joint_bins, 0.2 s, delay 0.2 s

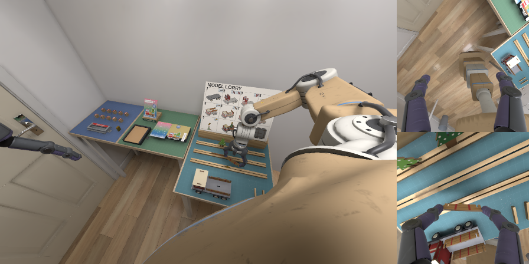R joints 75 66 -117 109 -52 -19 -66, 262 -416 935, 1 -1 -100, -97 -24 -1, 75, tips 0 -47 146, 0 45 147. L joints 131 16 -106 94 -84 39 -105, 376 162 1306, 0 0 -100, 0 -100 0, 126, tips 0 75 146, 0 -74 147. Torso joints 700. Base. Head -36 48. Camera 79 -49 1568, 54 -39 -75, -59 -81 0

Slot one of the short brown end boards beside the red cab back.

125 106 137 142 110 117 217 121 128 128 128 128 128 128 128 128 128 128 128 128 128 255 128 128 128 128 128 128 128 128 128 128 128 128
